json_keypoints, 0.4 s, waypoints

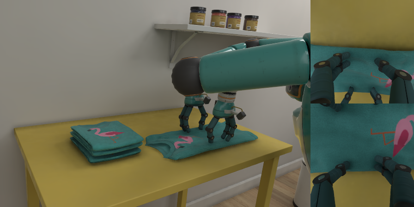R 497 -84 793, -11 9 -99, 42 91 3, 58, tips 0 -38 146, 12 37 147, -12 37 147. L 378 -32 794, 6 -7 -100, 43 90 -4, 57, tips 0 38 145, 12 -36 147, -12 -37 147. Base. Camera 139 854 1138, 49 -84 -25, -85 -52 7
{"right": {"points": [511.0, -94.0, 911.5, 481.0, -118.7, 791.5, 513.9, -48.5, 793.9], "thumb": [0.0, -37.9, 145.5], "index": [11.5, 36.9, 146.8], "middle": [-11.5, 36.7, 146.8]}, "left": {"points": [370.5, -23.8, 913.8, 394.8, 2.4, 793.0, 361.3, -66.9, 795.8], "thumb": [0.0, 37.7, 145.5], "index": [11.5, -36.2, 147.1], "middle": [-11.5, -36.6, 146.8]}, "base": [0.0, 0.0, 0.000]}

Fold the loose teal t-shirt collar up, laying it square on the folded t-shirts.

{"right": {"points": [510.4, -93.7, 899.2, 480.2, -118.8, 779.3, 513.2, -48.0, 781.7], "thumb": [0.0, -38.6, 145.4], "index": [11.5, 37.4, 146.8], "middle": [-11.5, 37.5, 146.7]}, "left": {"points": [370.6, -23.8, 900.8, 395.0, 2.7, 779.9, 361.3, -67.2, 782.7], "thumb": [0.0, 38.0, 145.5], "index": [11.5, -36.5, 147.1], "middle": [-11.5, -37.4, 146.7]}, "base": [-0.1, -0.1, 0.000]}
